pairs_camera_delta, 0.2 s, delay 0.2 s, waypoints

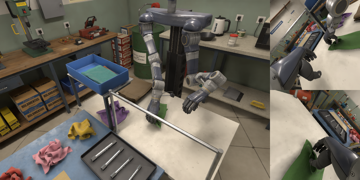R 137 202 1092, 4 81 59, -36 56 -75, 35, tips 15 22 124, 21 72 125, 4 72 125, -12 72 122, -27 74 109. L 330 117 964, -11 89 44, 94 -4 33, 50, tips 15 -14 124, 21 -79 125, 4 -80 125, -12 -80 122, -28 -82 110. Base. Camera 845, -5 -81 -58

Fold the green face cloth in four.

R: position x=-1 y=-15 z=-10 grip=+25 thumb thumb_x=+0 thumb_y=-13 thumb_z=+0 index index_x=+0 index_y=+13 index_z=+0 middle middle_x=+0 middle_y=+13 middle_z=+0 ring ring_x=+0 ring_y=+13 ring_z=+0 little little_x=+0 little_y=+12 little_z=+0 | L: position x=+0 y=+0 z=+0 rotation rx=+0.2 ry=+0.8 rz=+0.2 grip=-1 thumb thumb_x=+0 thumb_y=+0 thumb_z=+0 index index_x=+0 index_y=+0 index_z=+0 middle middle_x=+0 middle_y=+0 middle_z=+0 ring ring_x=+0 ring_y=+1 ring_z=+0 little little_x=+0 little_y=+0 little_z=+0 | base forward=+0 left=+1 turn_left=+0.0
